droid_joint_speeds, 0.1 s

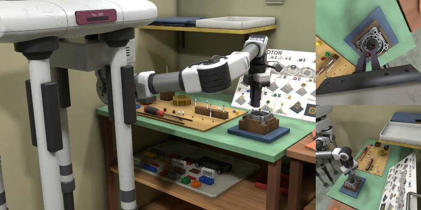R joints 84 100 -81 95 -79 98 -139, 664 -308 896, -1 0 -100, -48 -87 0, 15. Torso joints 520. Base. Camera -696 -983 1309, 73 62 -27, 64 -77 -2

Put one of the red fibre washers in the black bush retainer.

[0.03, -0.06, -0.07, -0.06, -0.08, -0.05, -0.11, 0.92, 0.000, 0.000, 0.000, 0.00]
